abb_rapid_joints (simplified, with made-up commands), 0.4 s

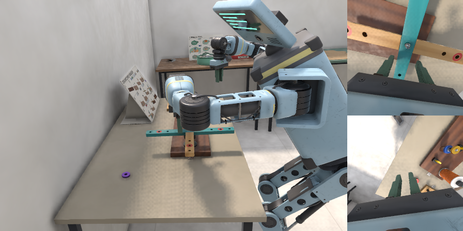R joints 128 71 -77 122 -78 104 -97, 411 -340 211, 0 1 -100, 50 87 1, 20. L joints 120 33 -86 101 89 -93 84, 513 133 119, 1 0 -100, -27 96 0, 58. Torso joints 345. Base. Camera 181 1138 617, 31 -87 -38, -95 -31 -7
T_ROB_R: MoveAbsJ [127.9,71.3,-77.3,122.0,-77.8,104.4,-97.3], v10, fine, tool0;
T_ROB_R: g_MoveTo 19.8;
T_ROB_L: MoveAbsJ [120.2,32.7,-86.2,101.1,89.3,-93.3,83.7], v10, fine, tool0;
T_ROB_L: g_MoveTo 58.3;
Set_torso [345.0];
Set_base [0.0,0.0,0.0];

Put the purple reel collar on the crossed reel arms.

T_ROB_L: MoveAbsJ [121.9,37.7,-85.8,91.5,90.5,-94.4,67.8], v300, fine, tool0;
